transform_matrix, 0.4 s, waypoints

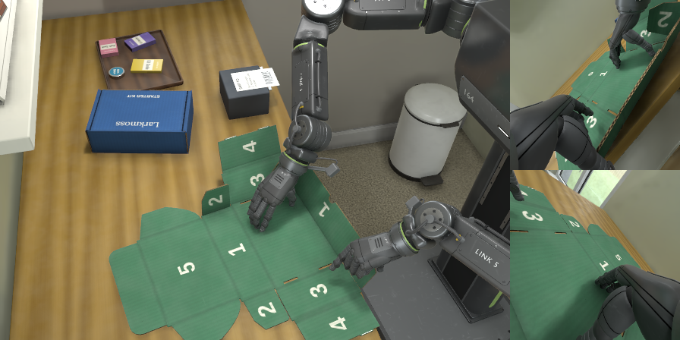R 554 -53 13, 3 1 -100, 91 42 3, 81, tips 13 -10 102, 17 88 105, 4 90 105, -11 90 102, -24 88 86. L 460 141 40, 13 -4 -99, -95 27 -14, 61, tips 13 11 103, 13 -88 104, 5 -37 63, -8 -34 55, -18 -33 50. Base. Camera 857 609 958, -24 -63 -74, -94 34 1
right matrix: -0.418 0.908 0.031 0.554 0.908 0.418 0.012 -0.053 -0.002 0.033 -0.999 0.013; gripper: 0.081; thumb: 0.013 -0.010 0.102; index: 0.017 0.088 0.105; middle: 0.004 0.090 0.105; ring: -0.011 0.090 0.102; little: -0.024 0.088 0.086
left matrix: -0.270 -0.953 0.134 0.460 -0.963 0.268 -0.037 0.141 0.000 -0.139 -0.990 0.040; gripper: 0.061; thumb: 0.013 0.011 0.103; index: 0.013 -0.088 0.104; middle: 0.005 -0.037 0.063; ring: -0.008 -0.034 0.055; little: -0.018 -0.033 0.050
base: 0.000 0.000 0.000

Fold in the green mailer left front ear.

right matrix: -0.418 0.908 0.007 0.554 0.908 0.418 0.006 -0.053 0.003 0.008 -1.000 0.001; thumb: 0.017 -0.006 0.103; index: 0.018 0.089 0.104; middle: 0.004 0.091 0.107; little: -0.024 0.088 0.085
left matrix: -0.301 -0.944 0.132 0.516 -0.954 0.298 -0.041 0.138 0.000 -0.138 -0.990 0.053; index: 0.014 -0.089 0.104; middle: 0.005 -0.037 0.062; ring: -0.008 -0.033 0.055; little: -0.017 -0.033 0.050
